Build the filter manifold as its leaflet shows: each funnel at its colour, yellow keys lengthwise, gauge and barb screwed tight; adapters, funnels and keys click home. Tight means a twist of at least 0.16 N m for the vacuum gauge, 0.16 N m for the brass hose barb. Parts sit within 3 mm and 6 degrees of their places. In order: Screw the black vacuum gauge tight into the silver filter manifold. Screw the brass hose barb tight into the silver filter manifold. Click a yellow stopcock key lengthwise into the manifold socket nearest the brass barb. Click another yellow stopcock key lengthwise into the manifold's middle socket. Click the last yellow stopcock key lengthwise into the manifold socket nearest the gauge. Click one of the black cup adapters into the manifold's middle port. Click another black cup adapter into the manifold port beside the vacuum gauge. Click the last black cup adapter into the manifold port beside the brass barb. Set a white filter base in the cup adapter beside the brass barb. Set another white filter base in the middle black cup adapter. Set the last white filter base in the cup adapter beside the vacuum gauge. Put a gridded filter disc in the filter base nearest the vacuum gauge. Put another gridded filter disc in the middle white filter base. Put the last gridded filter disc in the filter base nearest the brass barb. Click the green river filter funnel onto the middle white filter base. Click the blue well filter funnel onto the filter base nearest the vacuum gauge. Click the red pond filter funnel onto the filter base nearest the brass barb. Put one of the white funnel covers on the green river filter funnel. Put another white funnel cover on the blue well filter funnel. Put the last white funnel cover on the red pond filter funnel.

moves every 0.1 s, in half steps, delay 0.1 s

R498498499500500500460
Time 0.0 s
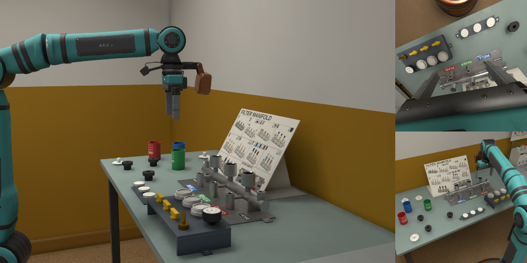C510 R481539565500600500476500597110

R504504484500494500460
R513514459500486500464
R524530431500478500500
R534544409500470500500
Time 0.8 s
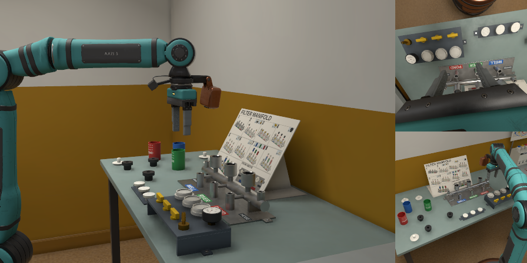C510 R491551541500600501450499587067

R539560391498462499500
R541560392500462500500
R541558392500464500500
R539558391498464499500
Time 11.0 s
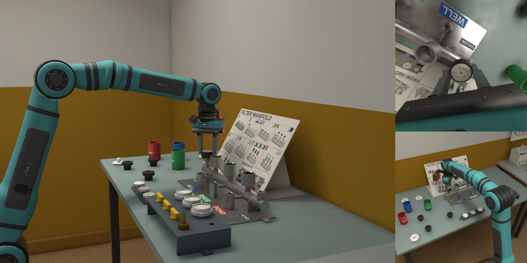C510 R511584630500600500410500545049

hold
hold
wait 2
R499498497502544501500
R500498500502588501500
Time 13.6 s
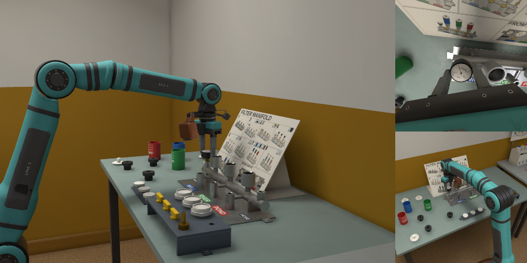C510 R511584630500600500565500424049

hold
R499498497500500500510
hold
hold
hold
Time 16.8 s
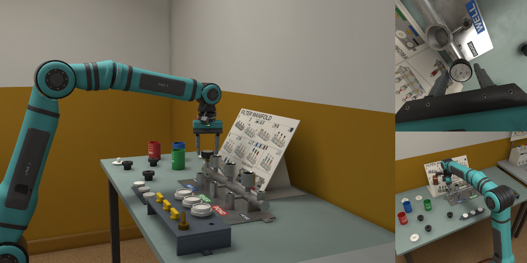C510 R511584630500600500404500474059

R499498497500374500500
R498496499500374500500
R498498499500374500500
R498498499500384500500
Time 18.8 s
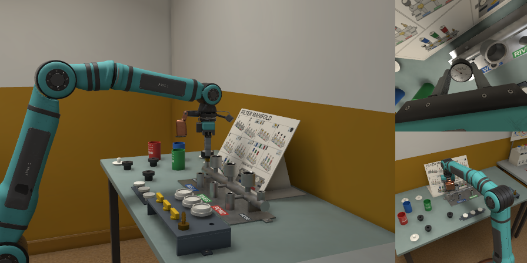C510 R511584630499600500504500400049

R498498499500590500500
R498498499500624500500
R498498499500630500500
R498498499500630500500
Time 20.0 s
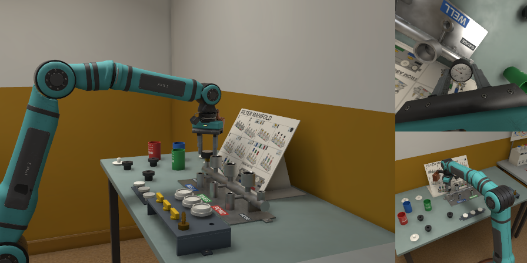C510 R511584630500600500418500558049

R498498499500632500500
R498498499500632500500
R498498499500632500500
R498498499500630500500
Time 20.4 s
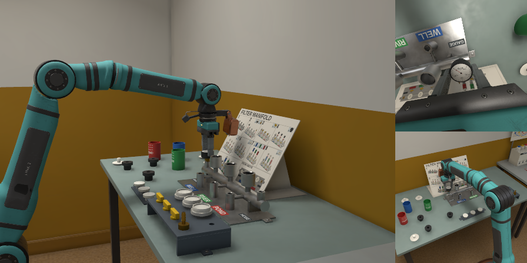C510 R511584630501600500485500599049

R498498499500632500500
R498498499500632500500
R499498497500632500500
R498498499500630500500
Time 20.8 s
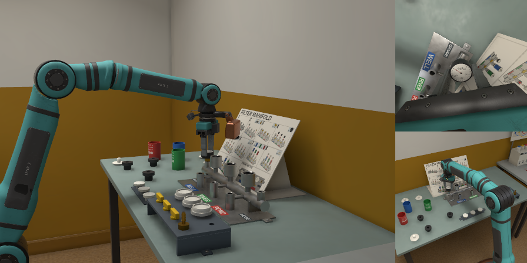C510 R511584630501600500561500579049

R498498499500630500500
R498498499500632500500
R498498499500632500500
R498498499500632500500
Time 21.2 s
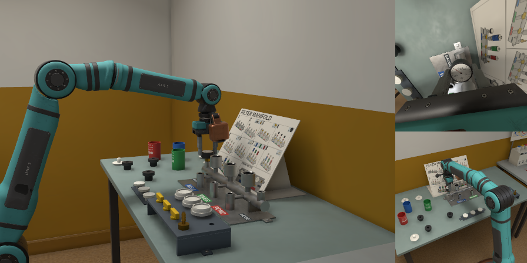C510 R511584630500600499599500512049

R498498499500632500500
R498498499500632500500
R498498499500624500500
R498498499500586500500
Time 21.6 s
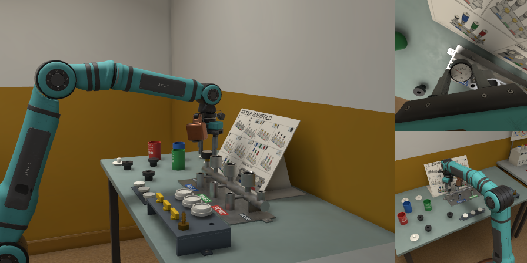C510 R511584630500600499578500437049

R498498499500544500500
hold
hold
hold
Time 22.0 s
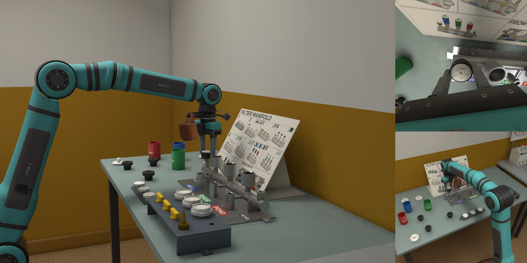C510 R511584630499600500564500423049

R498496499500500500510
hold
hold
R499498497
hold
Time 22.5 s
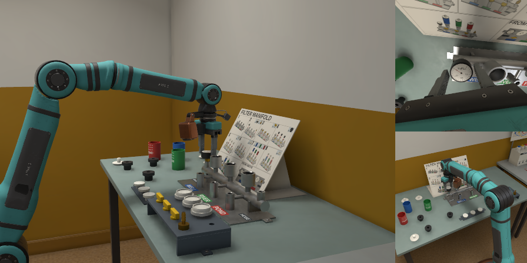C510 R511584630499600499564500423059

hold
R498498499500492500500
R498496499500456500500
R498496499500416500500
R499496497501386498500
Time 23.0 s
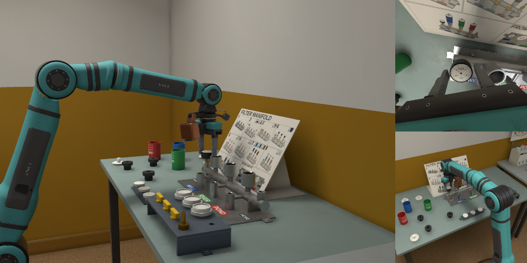C510 R511584630499600499579500439059

R499498497501376498500
R498498499500374500500
R498498499500372500500
R498498499500372500500
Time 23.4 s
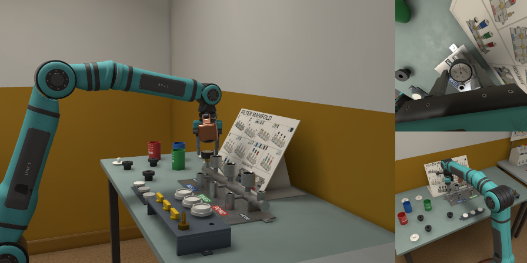C510 R511584630500600499599500511059

R499496497501372498500
R498496499501374498500
R498498499501374498500
R498498499500374500500
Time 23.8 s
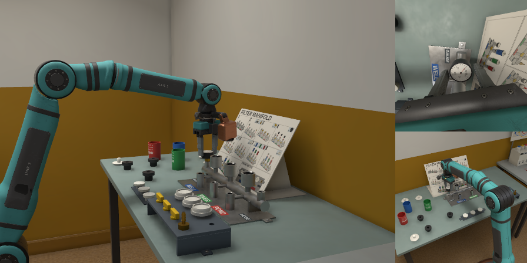C510 R511584630500600500563500578059

R498498499500374500500
R498496499500374500500
R498498499500372500500
R499496497501372498500
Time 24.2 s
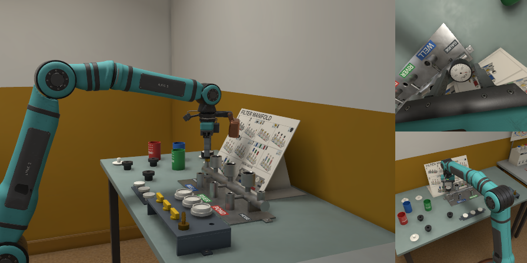C510 R511584631500600500491500600059

R499498497502372501500
R499496497502374501500
R498498499500374500500
R498498499500374500500
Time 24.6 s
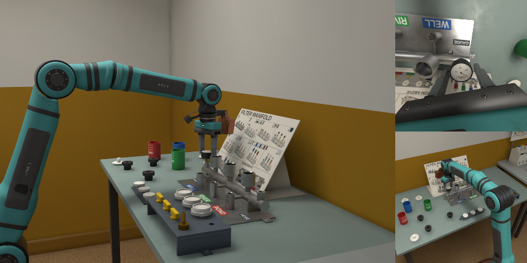C510 R511584630500600500418500557059

R496498498500374500500
R498498499502374501500
R499498497502374501500
R499496497500372500500
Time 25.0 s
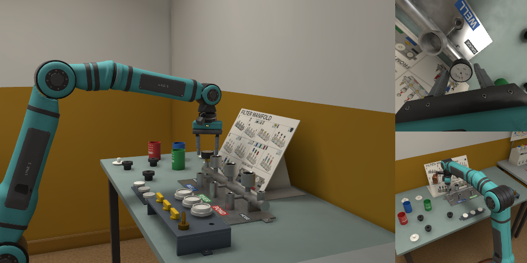C510 R511584631500600501400500493059

R499496497500372500500
R498496499500372500500
R498498499500374500500
R498498499500374500500
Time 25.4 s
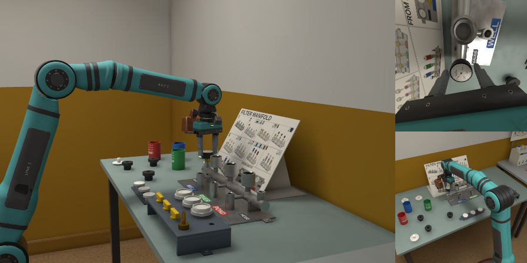C510 R511584630500600500434500425059

R498498499500378500500
R498496499500396500500
R498498499500420500500
R499498497500452500500
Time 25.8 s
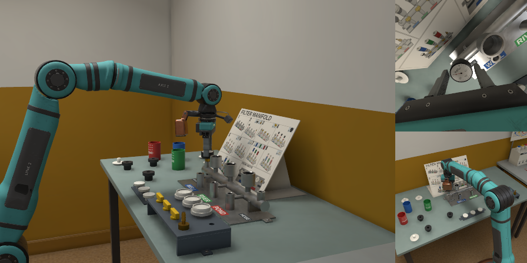C510 R511584630500600500494500400059

hold
hold
R498496499
hold
hold
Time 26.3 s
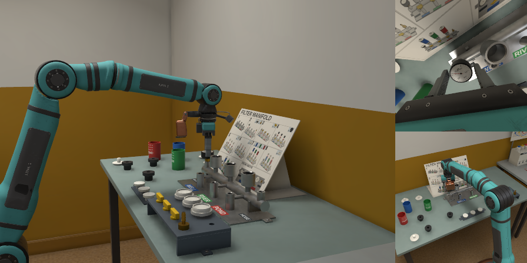C510 R511584630499600500503500400059

hold
R498498499500500500486
hold
hold
hold
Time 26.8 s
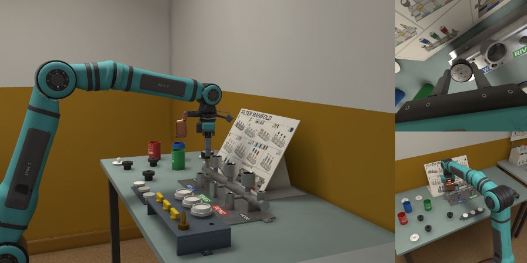C510 R511584630499600500503500400048

hold
R498498499500500500495
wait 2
R498498499500544500500
R498498499500588500500
R498498499500624500500
R498498499500630500500
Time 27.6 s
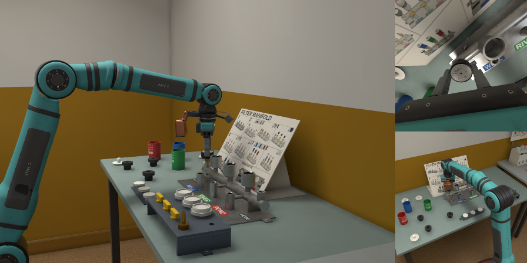C510 R511584630499600500472500404048

R498498499500632500500
R498498499500630500500
R498498499500630500500
R498498499500632500500
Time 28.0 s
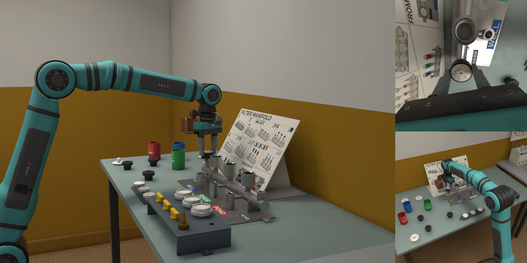C510 R511584630500600500412500453048

R498498499500632500500
R498498499500632500500
R498498499500630500500
R498498499500630500500
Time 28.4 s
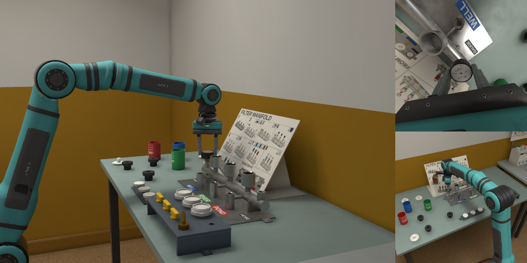C510 R511584630500600500405500531048

R498498499500632500500
R498498499500632500500
R500498500500632500500
R500498500500630500500
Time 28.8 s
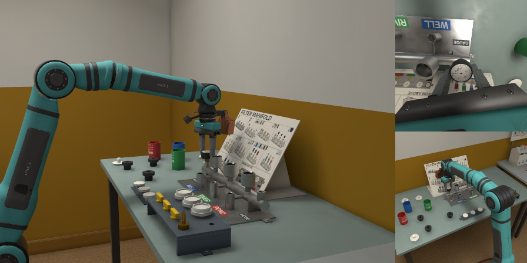C510 R511584630500600500456500590048

R500498500500632500500
R499498497500632500500
R499498497500632500500
R499498497500630500500
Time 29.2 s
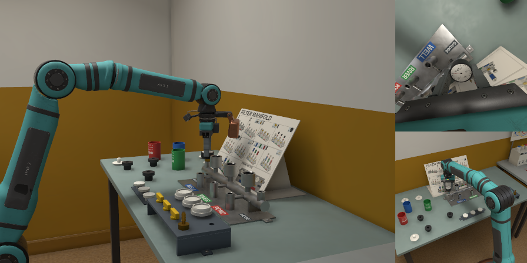C510 R511585630500600500534500594048

R499498497500630500500
R499498497500632500500
R499498497500632500500
R499498497500632500500
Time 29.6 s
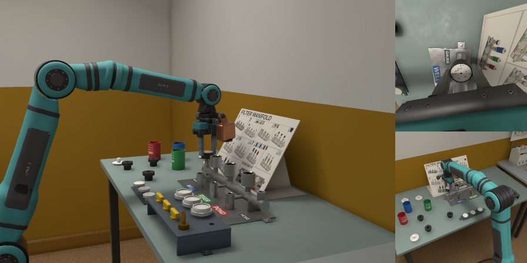C510 R511585630500600500591500541048

R499498497500630500500
R499498497500632500500
R499498497500632500500
R499498497500624500500
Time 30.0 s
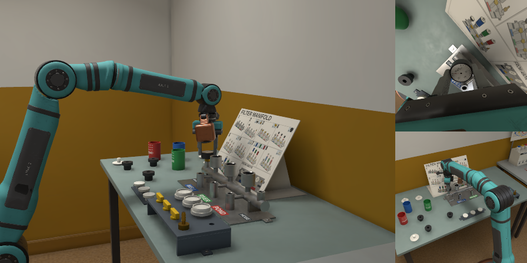C510 R511585630500600500593500463048

R499498497500586500500
R499498497500544500500
hold
hold
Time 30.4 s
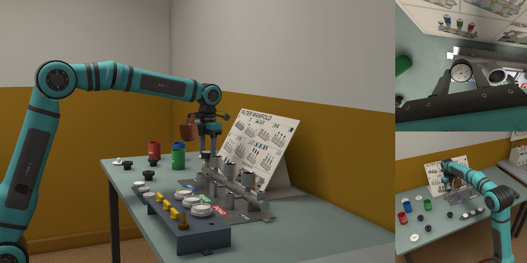C510 R511585630500600500565500424048

hold
R499498497500500500511
hold
hold
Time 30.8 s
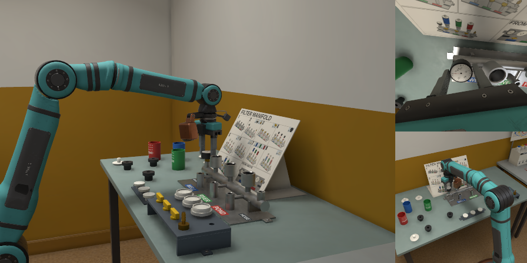C510 R511585630499600500564500424059

R496496498
hold
hold
R498498499500492500500
R498498499500456500500
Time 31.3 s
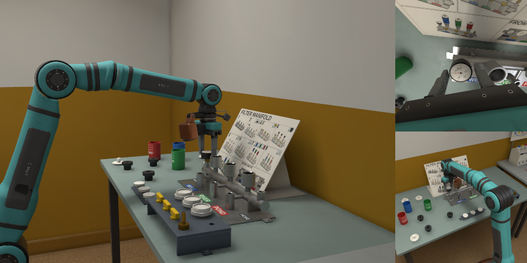C510 R511585630499600500565500424059

R498498499500416500500
R498496499500386500500
R498496499500374500500
R498496499501372498500
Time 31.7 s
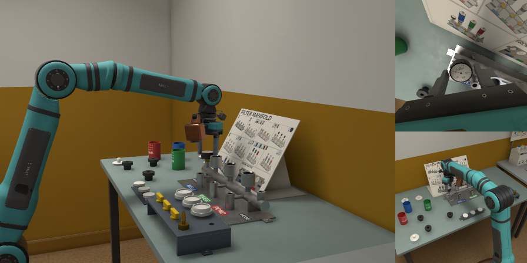C510 R511585630499600499593500464059

R499498497501372498500
R499498497501374498500
R499498497500374500500
R498498499500374500500
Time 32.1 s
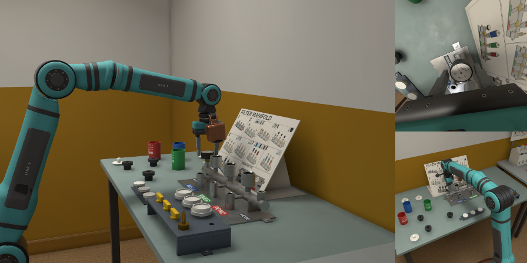C510 R511585630500600500587500548059

R498498499500374500500
R498496499501372498500
R498496499501372498500
R498496499501372498500
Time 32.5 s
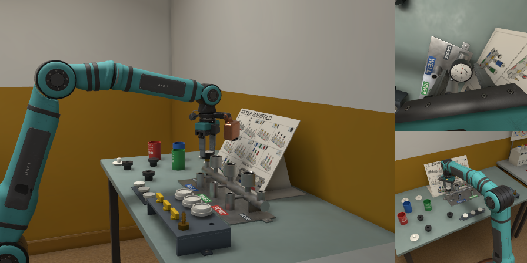C510 R511585630500600500538500593059

R498498499500374500500
R499498497500374500500
R499498497500374500500
R499498497502374501500
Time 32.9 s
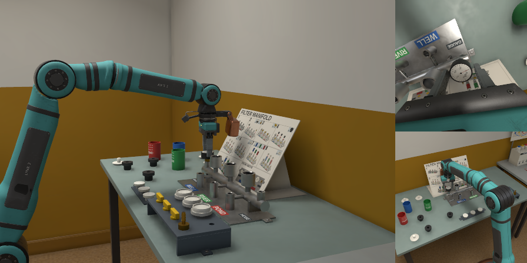C510 R511585630501600500462500592059

R498498499502374501500
R498498499500374500500
R498496499500372500500
R498496499500372500500
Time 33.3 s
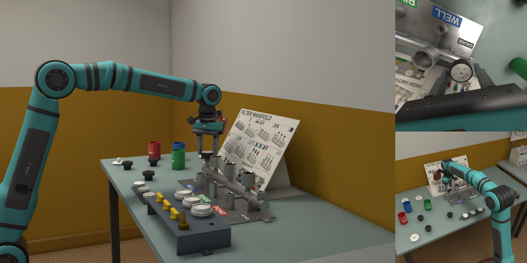C510 R511585630500600500408500540059

R498496499502374501500
R499498497500374500500
R499498497500374500500
R499498497500372500500
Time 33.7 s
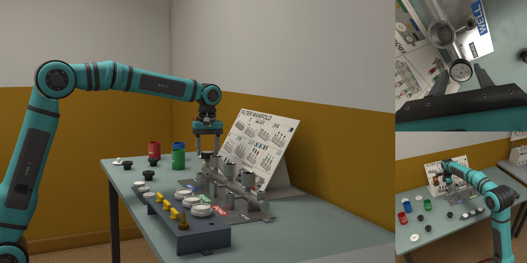C510 R511585630500600500407500464059

R498498499500374500500
R498496499500374500500
R498496499500378500500
R498496499500394500500
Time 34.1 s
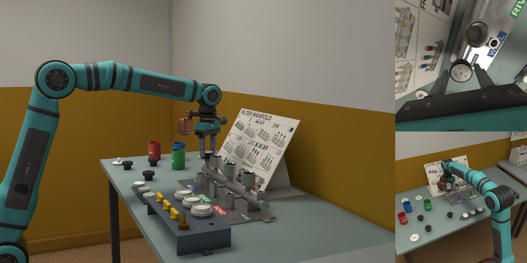C510 R511585630500600500458500409059

R498498499500418500500
R498498499500452500500
hold
hold
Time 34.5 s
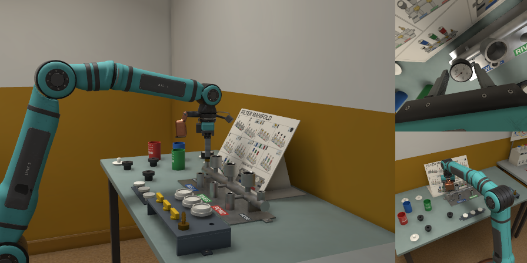C510 R511585630500600500504500400059

hold
R499496497500500500486
hold
hold
